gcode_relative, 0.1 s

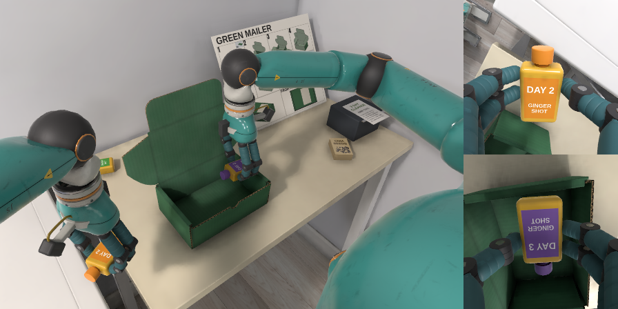R 499 -77 109, -1 -1 -100, -100 9 0, 37, tips 0 -26 145, 12 28 146, -12 28 146. L 439 256 136, 2 2 -100, 85 52 2, 37, tips 0 27 145, 12 -27 146, -12 -27 146. Base. Camera 62 297 617, 60 -49 -64, -62 -78 2

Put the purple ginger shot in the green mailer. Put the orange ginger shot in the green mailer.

T1 G91 G1 X-0.3 Y2.3 Z-0.1 A-0.1 B0.1 C0.7 S22.3
T2 G91 G1 X-2.3 Y0.2 Z0.1 A-0.1 B0.5 C-0.8 S22.2
